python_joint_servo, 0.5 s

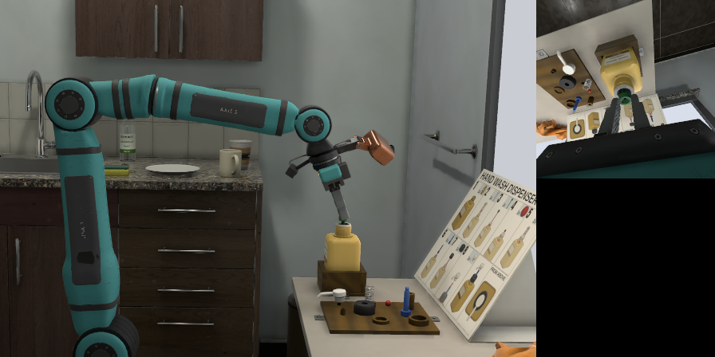R joints 25 -11 109 0 61 0, 569 -236 188, 33 -15 -93, 42 91 0, 20. Camera -359 -1790 549, 42 89 -16, 91 -42 3
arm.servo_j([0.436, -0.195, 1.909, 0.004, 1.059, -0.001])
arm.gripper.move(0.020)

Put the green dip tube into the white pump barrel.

arm.servo_j([0.438, -0.192, 1.926, 0.010, 1.043, -0.005])
arm.gripper.move(0.012)
